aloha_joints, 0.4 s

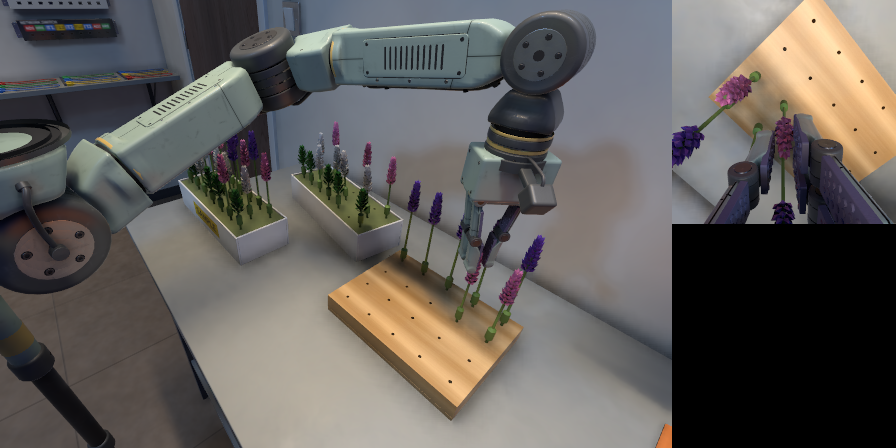R joints -15 110 83 89 70 97 52, 674 -288 174, 0 0 -100, -78 63 0, 14. Torso joints 613. Base. Camera 297 -447 461, 51 64 -56, 79 -61 2
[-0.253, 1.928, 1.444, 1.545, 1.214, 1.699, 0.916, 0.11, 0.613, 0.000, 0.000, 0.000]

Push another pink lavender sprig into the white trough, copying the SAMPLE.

[-0.249, 1.944, 1.430, 1.526, 1.201, 1.718, 0.923, 0.09, 0.613, 0.000, 0.000, 0.000]
